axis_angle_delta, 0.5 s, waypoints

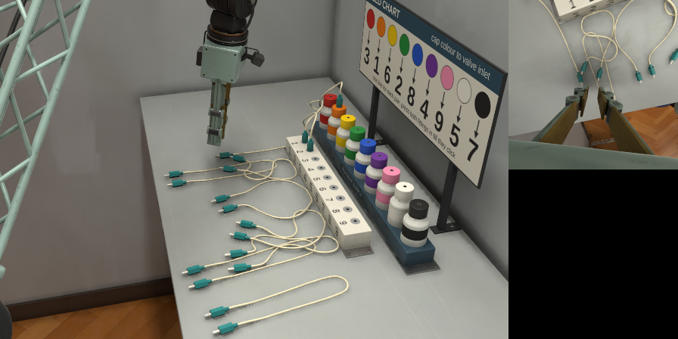R 665 -475 950, 6 13 -99, -92 40 -1, 26. Base. Camera -559 -277 1630, 82 -19 -54, -24 -97 -1

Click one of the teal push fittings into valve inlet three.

position: -3.0 -3.2 -1.5; rotation: 0.02 0.11 -0.99 4.3
base: 0.0 0.0 0.0
